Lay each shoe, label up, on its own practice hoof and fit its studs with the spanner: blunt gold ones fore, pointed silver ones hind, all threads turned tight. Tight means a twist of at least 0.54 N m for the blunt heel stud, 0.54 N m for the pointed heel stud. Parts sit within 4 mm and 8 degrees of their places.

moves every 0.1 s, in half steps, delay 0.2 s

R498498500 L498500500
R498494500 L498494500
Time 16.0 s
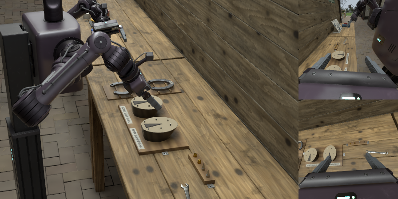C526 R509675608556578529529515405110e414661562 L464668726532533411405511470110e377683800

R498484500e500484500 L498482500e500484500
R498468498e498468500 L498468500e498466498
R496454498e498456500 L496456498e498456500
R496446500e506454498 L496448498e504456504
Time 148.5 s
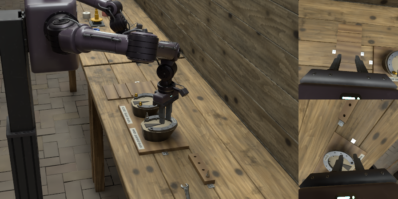C526 R520721648500600499440499420032e497620586 L490712784541591510525499403044e395627805

R560506413500462500500
R558506416500462500500
R558506418500462498500
R556512416500462498500
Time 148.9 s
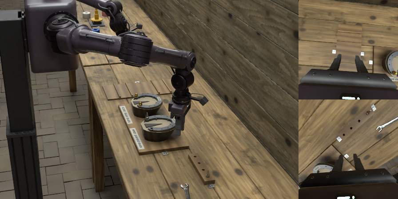C526 R534722630499600499465499406032e492619578 L490712784541591510525499403044e395627805

R556516416500462500500
R556522418500462500500e511516515
R555530424500462498500e513528519
R547536432500462498500e516534523
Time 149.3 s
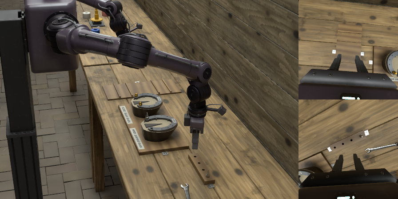C526 R548726609499600500497500400032e491620577 L490712784541591510525499403044e395627805

R534546449500468500500e518542531
R520556470500478500500
R507558487500486498500
R500550496
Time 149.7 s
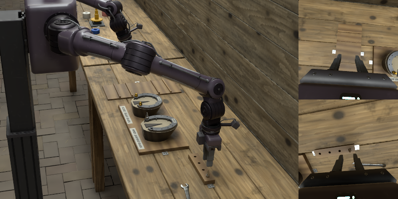C526 R558736595499600500522500402032e494627581 L490712784541591510525499403044e395628805

R496536498
R498520500
R498508500
hold
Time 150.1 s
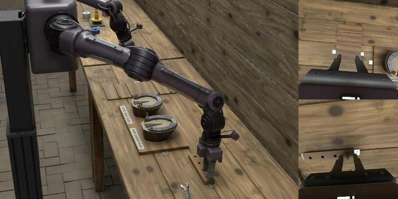C526 R559745594500600500526500403032e496634585 L490712784541591510525499403044e395628805

R498500500
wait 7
R496498500
hold
hold
R496502500500500500468
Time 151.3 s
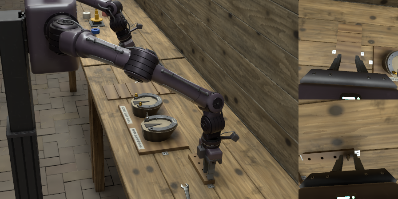C526 R559747595500600500526500403032e496635586 L490712784541591510525499403044e395628805

R496504500
R496504502
hold
hold
hold
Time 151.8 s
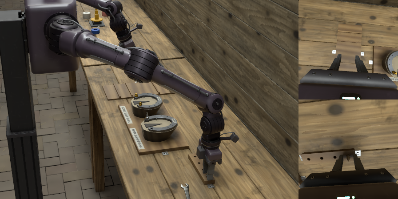C526 R558748595500600500526500403032e496635586 L490712784541591510525499403044e395628805

hold
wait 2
R498496500
R498484500
R496470502500498500500
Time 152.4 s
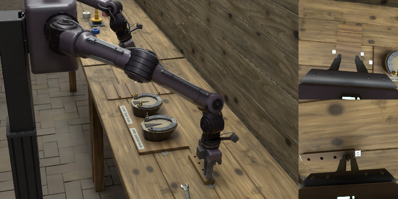C526 R558748595500600500526500403012e496635586 L490712784541591510525499403044e395628805

R487452511500488500500
R475438520500476500500
R466434533500468500500
R459438541500464500500
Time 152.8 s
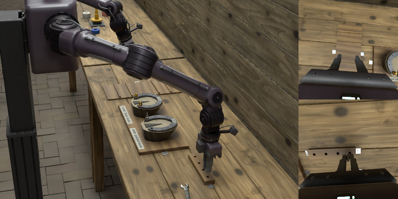C526 R557740597500600500532500405012e495631583 L491712784541591510525499403044e395628805

R453444550500464502500
R450454556500466502500
R448466560500464500500
R444478562500464500500e500482502
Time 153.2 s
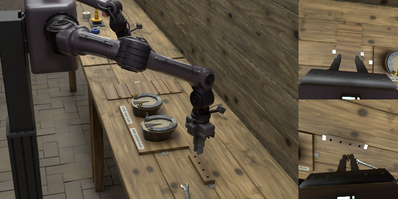C526 R550728605500600500554500416012e490622576 L490712784541591510525499403044e395628805

R441488565500464502500e507482512
R441494567500464502500e509492511
R441496565500466500500e511500515
R443496564500466500500e513494519
